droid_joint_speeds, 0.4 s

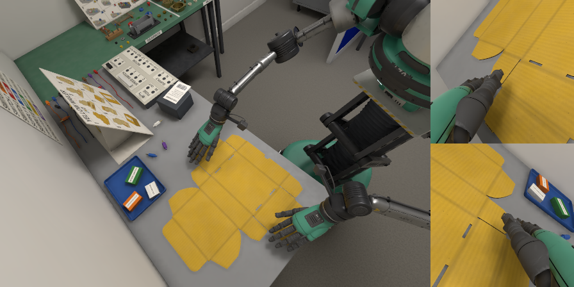R joints 54 28 -48 72 43 -63 14, 633 -156 831, -7 -2 -100, 95 29 -7, 29, tips 55 104 75, 27 142 99, 4 153 102, -18 145 97, -39 121 88. L joints 26 46 -34 113 27 -75 42, 488 212 829, -6 1 -100, -100 -1 6, 28, tips 56 -104 75, 26 -141 101, 5 -153 102, -18 -145 97, -39 -121 88. Torso joints 268. Base. Camera 697 237 1559, -9 -49 -87, -92 37 -12

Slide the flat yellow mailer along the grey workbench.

[-0.06, -0.02, -0.01, -0.07, -0.03, 0.11, -0.02, 0.69, 0.000, 0.000, 0.000, -0.001, 0.000, 0.003, 0.000, 0.000, 0.000, 0.000, 0.000, 0.000, 0.000, 0.000, 0.000, -0.06, -0.03, -0.04, -0.07, -0.09, 0.11, 0.02, 0.70, 0.000, 0.000, 0.000, 0.000, 0.000, 0.000, 0.000, 0.000, 0.000, 0.000, 0.000, 0.000, 0.000, 0.000, 0.000, 0.000, 0.000, 0.000, 0.000]
